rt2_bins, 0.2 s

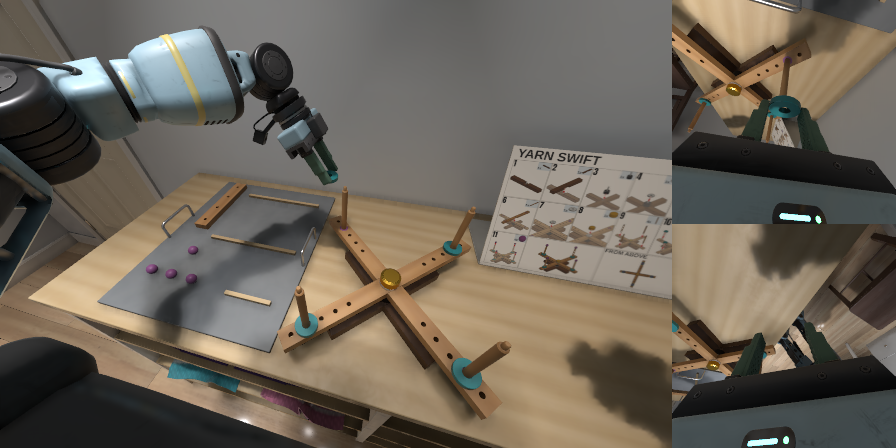R 392 -393 230, -16 18 -97, -73 -68 0, 56. L 622 141 233, 1 -51 -86, 100 -2 2, 41. Base. Head 14 43. Camera 197 20 489, 71 17 -68, 24 -97 0

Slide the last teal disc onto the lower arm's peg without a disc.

0 128 128 128 128 128 128 125 128 111 123 129 130 128 183 128 128 128 128 128
